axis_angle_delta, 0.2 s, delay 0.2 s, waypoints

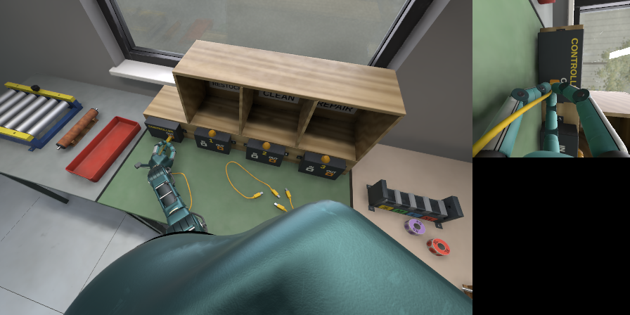R 687 -177 49, 75 -64 -16, -25 -50 83, 2, tips 0 -10 154, 8 5 154, -8 4 152. Base. Head -43 57. Camera 80 -47 768, 39 -37 -84, -69 -73 0

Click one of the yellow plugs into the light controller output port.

position: 0.4 -0.7 0.2; rotation: 0.00 0.00 -1.00 0.5; gripper: 0.0; thumb: 0.0 1.0 -0.5; index: -1.1 -0.6 -0.6; middle: 0.8 -0.5 -0.3
base: 0.0 0.0 0.0
head: 0.2 0.0
